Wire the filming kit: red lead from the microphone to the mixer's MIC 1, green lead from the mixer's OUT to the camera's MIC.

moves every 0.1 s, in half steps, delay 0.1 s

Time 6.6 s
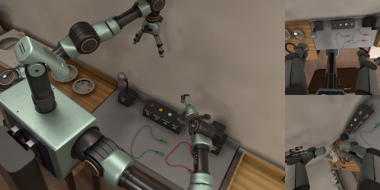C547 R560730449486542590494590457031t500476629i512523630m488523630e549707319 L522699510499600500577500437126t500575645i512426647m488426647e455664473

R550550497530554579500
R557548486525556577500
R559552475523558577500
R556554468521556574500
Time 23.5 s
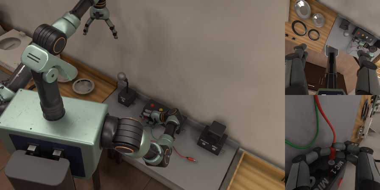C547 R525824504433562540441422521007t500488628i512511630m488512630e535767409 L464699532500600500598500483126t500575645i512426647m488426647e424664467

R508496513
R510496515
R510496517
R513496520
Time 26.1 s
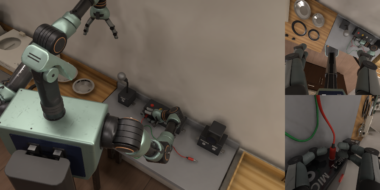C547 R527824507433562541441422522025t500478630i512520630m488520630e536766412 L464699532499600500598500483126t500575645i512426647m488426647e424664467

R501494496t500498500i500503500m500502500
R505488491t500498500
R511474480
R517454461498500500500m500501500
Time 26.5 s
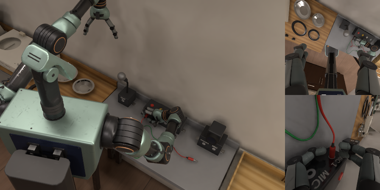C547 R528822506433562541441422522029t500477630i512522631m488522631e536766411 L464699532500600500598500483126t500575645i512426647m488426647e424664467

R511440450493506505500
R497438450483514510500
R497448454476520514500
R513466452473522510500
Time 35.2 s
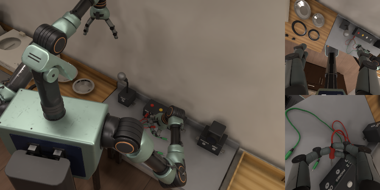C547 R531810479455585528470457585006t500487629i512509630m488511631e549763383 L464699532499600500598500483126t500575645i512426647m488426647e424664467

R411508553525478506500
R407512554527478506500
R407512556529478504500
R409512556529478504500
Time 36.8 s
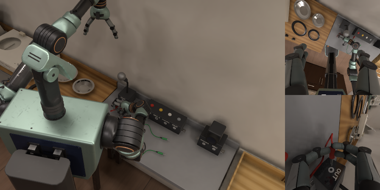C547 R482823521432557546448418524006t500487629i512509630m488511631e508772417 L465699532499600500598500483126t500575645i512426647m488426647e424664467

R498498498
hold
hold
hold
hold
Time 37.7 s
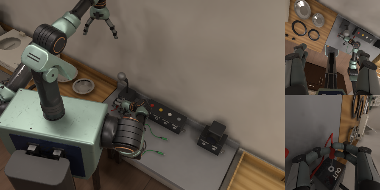C547 R483823522432557545447418524006t500487629i512509630m488511631e508771419 L464699532500600500598500483126t500575645i512426647m488426647e424664467

R507498509
R507498509
R505498507
R503496508
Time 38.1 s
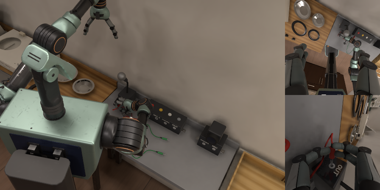C547 R485824524431557544447418522006t500487629i512509630m488511631e510769422 L464699532500600500598500483126t500575645i512426647m488426647e424664467

R503498506
R503498506
hold
R500496500
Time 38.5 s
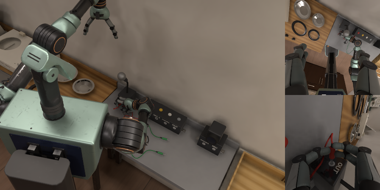C547 R486823526431557544447418522006t500487629i512509630m488511631e511768425 L464699532500600500598500483126t500575645i512426647m488426647e424664467

hold
hold
R500498502
R503498508
R505498509
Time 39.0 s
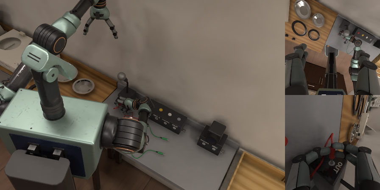C547 R486823526431557544447418522006t500487629i512509630m488511631e511767425 L464699532500600500598500483126t500575645i512426647m488426647e424664467

R508496513
R510496517
R510496517
R510496515
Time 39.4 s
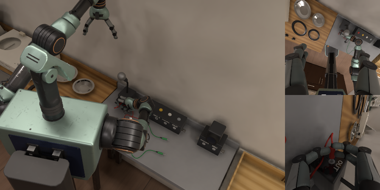C547 R487823528431557544447418522006t500487629i512509630m488511631e512765428 L464699531500600500598500483126t500575645i512426647m488426647e424664467

R513496518
R515496522
R516496526
R518496530502502498500
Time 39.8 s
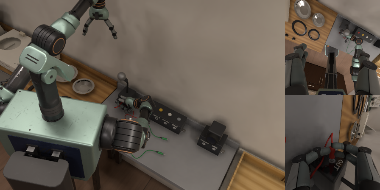C547 R487823528430557543447418523006t500487629i512509630m488511631e513764430 L464699531500600500599500483126t500575645i512426647m488426647e424665467

R521496531
hold
hold
hold
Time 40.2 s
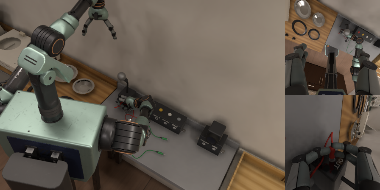C547 R489823530431557544447418523006t500487630i512509630m488511631e514762433 L463699530500600500599500483126t500575645i512426647m488426647e424665467

R510496515
hold
R510496515
R508496511
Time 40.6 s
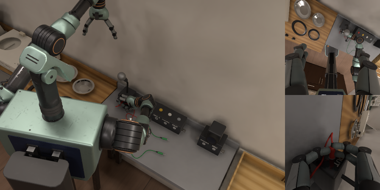C547 R489823531431557544447418523006t500487629i512509630m488511631e514761434 L464699531500600500599500483126t500575645i512426647m488426647e424665467

R505496505
R500498500
R497498496
R497498494
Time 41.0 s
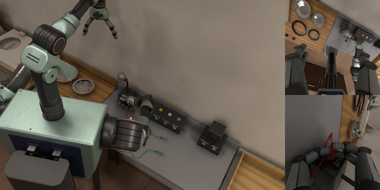C547 R489823531431557544447418523006t500487629i512509630m488511631e513763432 L464699532500600500598500483126t500575645i512426647m488426647e424665467

hold
hold
R497498496
hold
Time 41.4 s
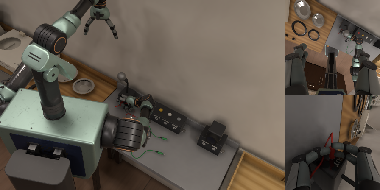C547 R489823531431557545447418523006t500487630i512509630m488511631e513764431 L464699532500600500598500483126t500575645i512426647m488426647e424664467

Rt500512492i500492495m500489494
Rt500501498i500503499m500501498
Rt500493500i500510501m500508500
Rt500492500i500512501m500509500
Rt500491501m500509500
Ri500504500m500504500
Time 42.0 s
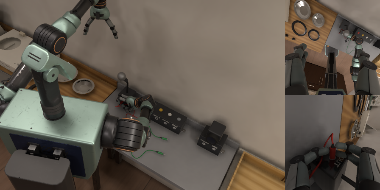C547 R489823530431557544447419523018t500482629i512516630m488517631e513764430 L464699532500600500598500483126t500575645i512426647m488426647e424664467

Rt500496500m500501500
R500496498t500497500i500501500
R503492493
R508486485
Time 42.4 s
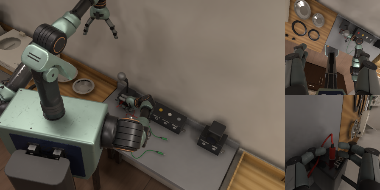C547 R489823531431557544447418523028t500476629i512521631m488521631e513764430 L464699532500600500598500483126t500575645i512426647m488426647e424664467

R514468470t500500501
R516450455498502500500
R505438449488508498500t500501500m500501500
R495440450475514498500t500502500
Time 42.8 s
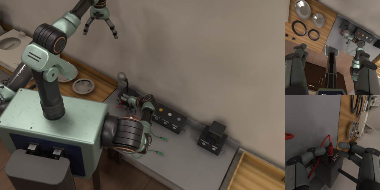C547 R492817525432558545447419524029t500475630i512521631m488520631e514769422 L464699532500600499598500483126t500575645i512426647m488426647e424664467

R502452447469518496500
R518472443469518496500t500502500
R534488441469520496500
R542498441469522494500
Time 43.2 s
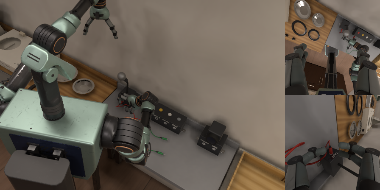C547 R494808513439569540449428546027t500477630i512521631m488521631e514773412 L464699532500600500598500483126t500575645i512426647m488426647e424664467

R546502441471522494500
R544504443473522494500
R545506445473524492500
R547506445473524492500
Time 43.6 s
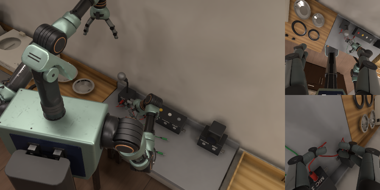C547 R504808501448579533456442569027t500478630i512521631m488521631e520774403 L464699532500600500598500483126t500575645i512426647m488426647e424664467

R547506445475526492500
R547506445477526491500
R545506445477526491500
R547506445476528489500
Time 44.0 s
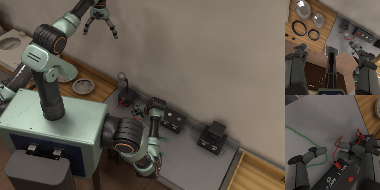C547 R514810489459587526468459585027t500478630i512521631m488521631e526774396 L464699532500600500599500483126t500575645i512426647m488426647e424664467

R545506445478528489500
R546508443478528489500
R545506445480528487500
R547506445480530487500
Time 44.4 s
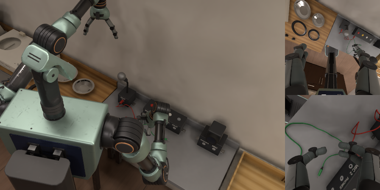C547 R525812477471594518485477596027t500478630i512521631m488521631e534772388 L464699532500600500598500483126t500575645i512426647m488426647e424664467

R545508445482530486500
R545510445484530486500
R545516445484530484500
R543520447484530484500
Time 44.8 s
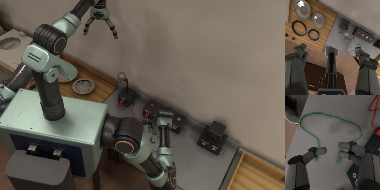C547 R536815465484598510506490599027t500478630i512521631m488521631e541768380 L464699532500600500598500483126t500575645i512426647m488426647e424664467

R538524452486528486500
R534528457488526486500
R524522470492518489500
R514514482497512492500
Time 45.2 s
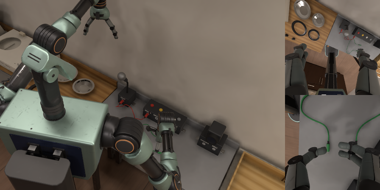C547 R544819456495600503524499597027t500478630i512521631m488521631e544766374 L464699532499600500598500483126t500575645i512426647m488426647e424664467

R505506491
hold
hold
hold
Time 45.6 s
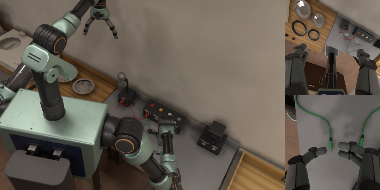C547 R547823452499600500531500595027t500478630i512521631m488521631e544765372 L464699532499600500598500483126t500575645i512426647m488426647e424664467

R497504496498502500500t500501499i500499499m500499499
R497514494t500506497i500495498m500495498
R495528493500504498500t500502499i500498499m500498499
R495540491500504498500t500506497i500494498m500494498
R497536492t500500501i500499500m500499500
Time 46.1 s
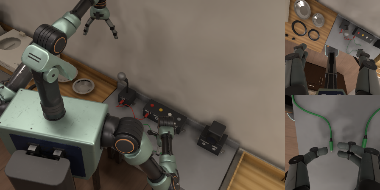C547 R547826452500600499533501594020t500481628i512518629m488519629e542767372 L464699532499600500598500483126t500575645i512426647m488426647e424664467

R497528496t500504499i500496499m500496499
R498518498t500497502i500502502m500502502
R498508500
hold
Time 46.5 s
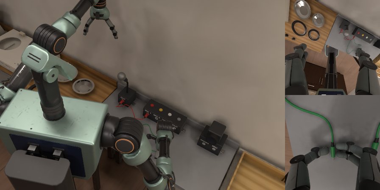C547 R547833451500600499534501594015t500484628i512516629m488516629e538769372 L464699532500600500599500483126t500575645i512426647m488426647e424664467

Ri500502501
Rt500505501i500497501m500497501
R500500498i500496501m500496501
Rt500505500i500495500m500495500
R497500496500502500500t500504500i500495500m500495500
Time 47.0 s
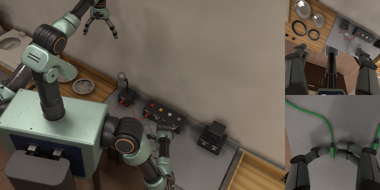C547 R547833451500600499534500594016t500483629i512516630m488516631e538769372 L464699532500600500598500483126t500575645i512426647m488426647e424664467

R497500496i500495500m500495500
Rt500503500i500495500m500495500
Rt500501498i500498499m500498499
Rt500508494i500494496m500494496
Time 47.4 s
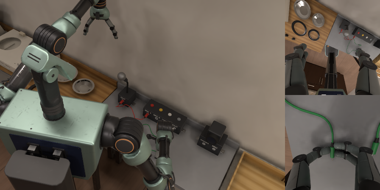C547 R547833451500600500535500594007t500487630i512511631m488511631e538769372 L464699532500600500598500483126t500575645i512426647m488426647e424664467

Rt500514490i500489493m500489493
Rt500515490i500488493m500488493
Rt500515491i500487493m500487493
hold
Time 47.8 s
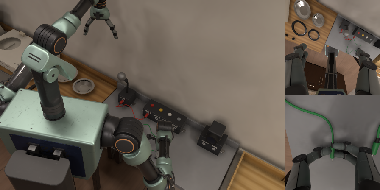C547 R547833451500600499535500594004t500489628i512509629m488510630e538769372 L464699532499600500598500483126t500575645i512426647m488426647e424664467

Rm500486493
Rt500515490i500486492
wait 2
R498496498
R498488498
R498472498
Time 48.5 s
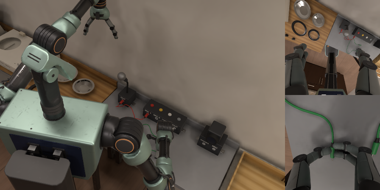C547 R547833451500600499535501594003t500489628i512509630m488510630e538769372 L464699532499600500598500483126t500575645i512426647m488426647e424664467

R498460498500498498500
R498458500495486493500
R498462502490474487500
R499470506488470484500
